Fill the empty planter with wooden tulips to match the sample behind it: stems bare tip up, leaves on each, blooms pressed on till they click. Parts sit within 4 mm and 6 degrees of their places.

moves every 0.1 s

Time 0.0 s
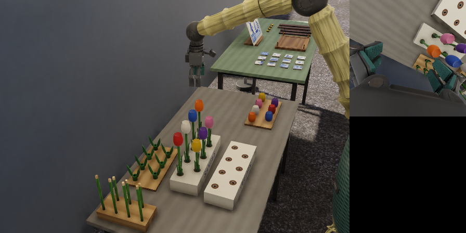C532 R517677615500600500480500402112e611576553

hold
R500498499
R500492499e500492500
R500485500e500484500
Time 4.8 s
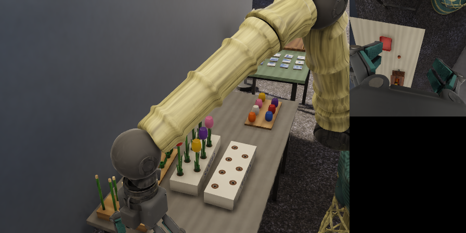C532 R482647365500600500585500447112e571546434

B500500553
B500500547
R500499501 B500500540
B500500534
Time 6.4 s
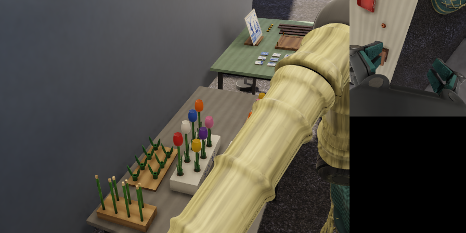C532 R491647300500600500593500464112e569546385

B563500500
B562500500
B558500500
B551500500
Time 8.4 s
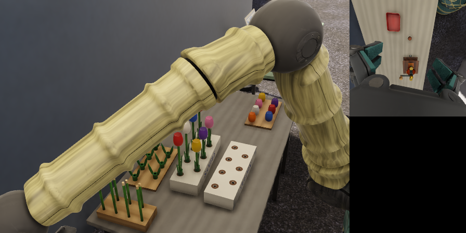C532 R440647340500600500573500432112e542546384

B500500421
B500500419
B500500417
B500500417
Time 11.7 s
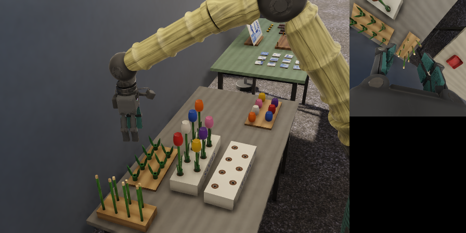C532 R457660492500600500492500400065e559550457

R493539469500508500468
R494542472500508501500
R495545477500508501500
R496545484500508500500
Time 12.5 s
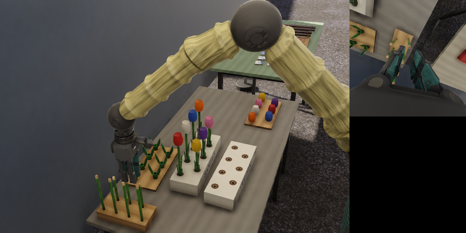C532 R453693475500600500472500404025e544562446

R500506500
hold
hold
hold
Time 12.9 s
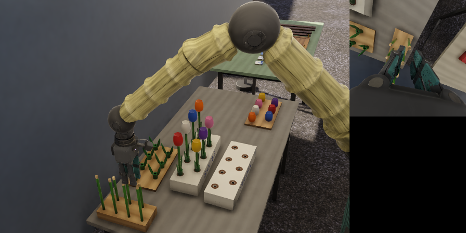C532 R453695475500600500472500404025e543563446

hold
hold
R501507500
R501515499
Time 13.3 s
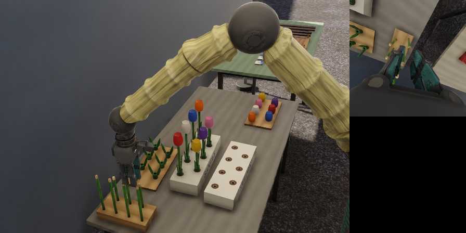C532 R454697475500600500472500404025e543563447

R501524499
R501530500
R501531500
R500526499
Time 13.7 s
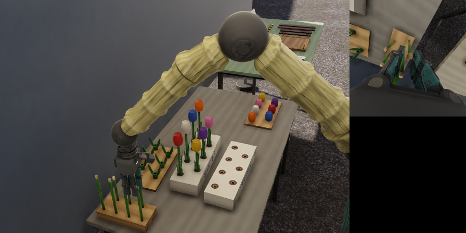C532 R454710475500600500472500404025e537569448

R500518499
R500511499
R501505500
hold
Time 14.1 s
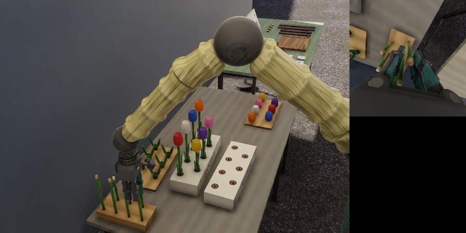C532 R454714475500600500472500404025e535572449

hold
R500500499500500500475
R500500499
hold
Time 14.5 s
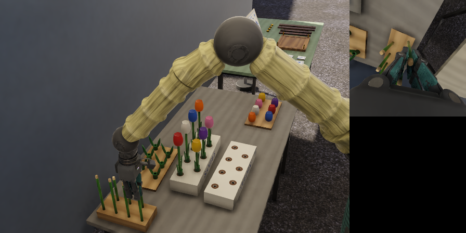C532 R454714475500600500472500404008e535572449

hold
hold
hold
R500492500
R500482500
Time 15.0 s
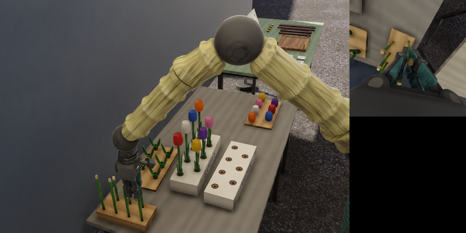C532 R454712475500600500472500404008e535571449

R501471500
R502464500
R504455504
R508450509
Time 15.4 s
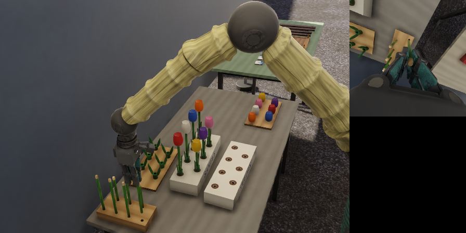C532 R455695476499600500472500404008e543563448

R515449515e529474501
R521453520
R526459524
R530465529
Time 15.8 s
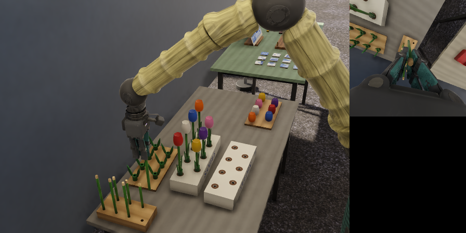C532 R465676486499600500472500404008e556552450

R533470533
R535474535
R537478535
R538481536
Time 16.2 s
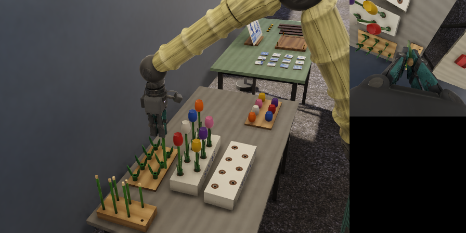C532 R480665501499600500472499404008e571543458

R538484537
R538487538
R539489539e525490516
R539491539
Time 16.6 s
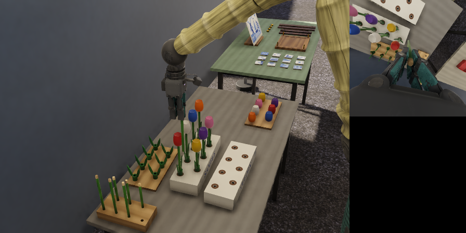C532 R497659517499600500472499404008e584537466

R540493538
R540494539e523494515
R540495540e512497502
R539497539e499499489
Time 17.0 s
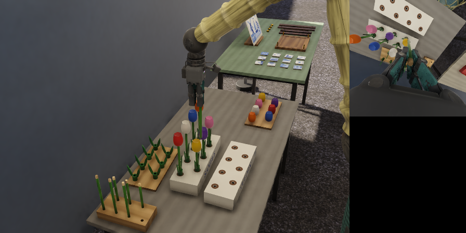C532 R515657534499600499472499404008e593534471

R538501538e489502484
R539504538e483504486
R539509539e478507490
R538515538e472510496
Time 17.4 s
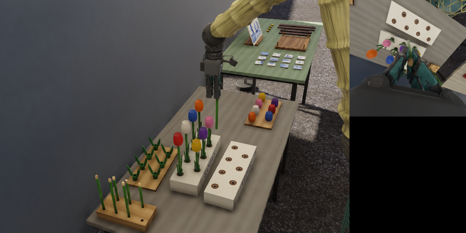C532 R532660551499600499472499404008e588535467

R535521535e470513502
R531526531e479511516
R527533526e490509529
R524540522e494509535
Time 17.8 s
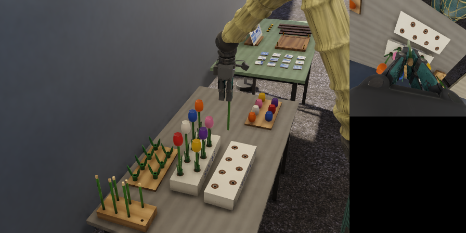C532 R545672563500600499472499404008e581540474

R518546517
R511549511
R505544505
R503535502
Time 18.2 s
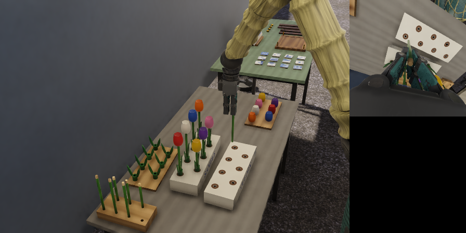C532 R549692568500600500472500404008e577545490

R501522500
R501513499
R501506499
R500501499
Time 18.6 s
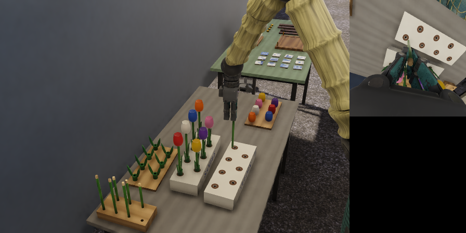C532 R550697568500600500472500404008e576548495

hold
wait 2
R500500500
hold
hold
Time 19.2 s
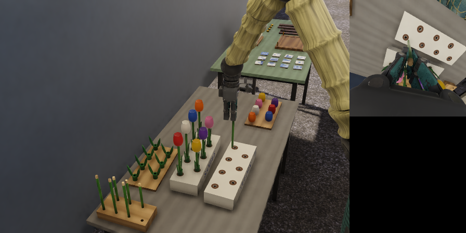C532 R549697568500600500472500404008e576548495

hold
hold
hold
R501499499
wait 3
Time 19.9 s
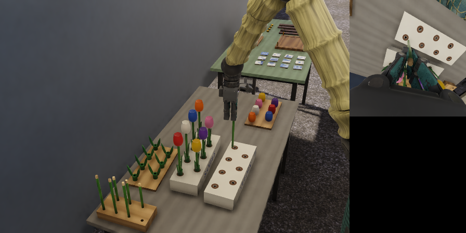C532 R550697568500600500472500404008e576548495

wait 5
R500500500
R502501502
R503501503
R504501504
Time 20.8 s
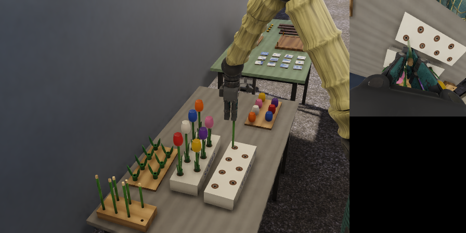C532 R550698569500600500472500404008e576548496

R504502503
R504502503
R503502503
R503502503
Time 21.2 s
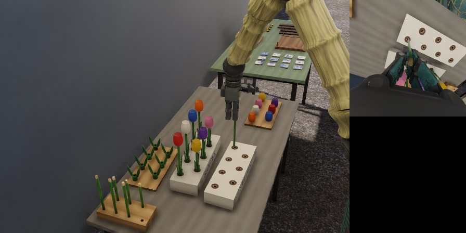C532 R552698570500600500472500404008e577548498

R503503503e497503502
R502504502
R501504500
R501504500
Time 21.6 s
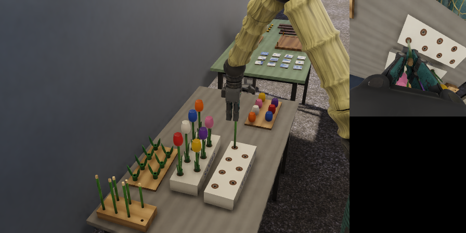C532 R553700571500600500472500404008e576550499

R501505500
R500506499
R500506499
R500505499
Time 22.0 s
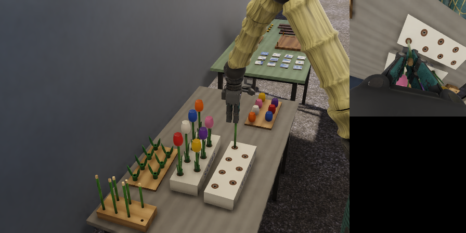C532 R553703572500600500472500404008e576551501

R500505499
R500505500
R500505500
R500505500
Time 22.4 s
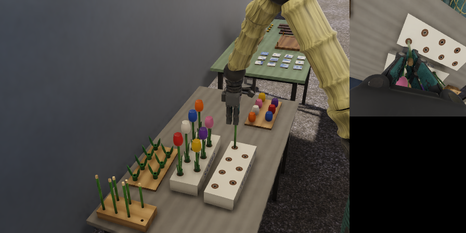C532 R553706572500600500472500404008e575552503

R500505499
R500505499
R501505499
R501505499
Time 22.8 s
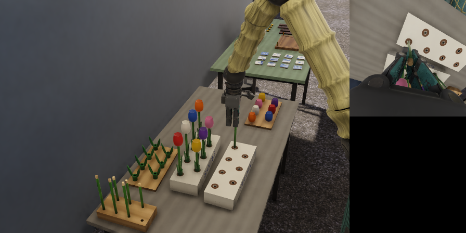C532 R553708572500600500472500404008e575553504

R500505500
R500504500
R500502499
hold
